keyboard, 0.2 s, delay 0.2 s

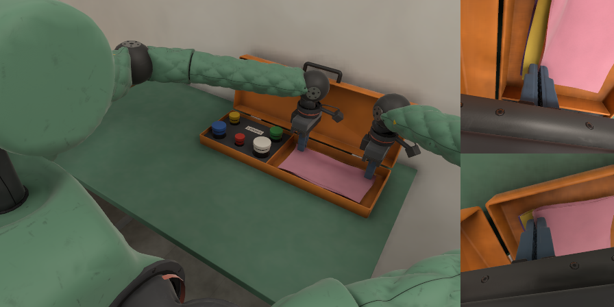R 404 681 759, -1 100 0, -58 0 -82, 2. L 232 680 882, -1 100 0, -58 -1 -82, 2. Camera 714, 1 63 78, 100 -1 0

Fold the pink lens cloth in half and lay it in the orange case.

R> a2 w1 x1 L> a2 f1 w1 x1
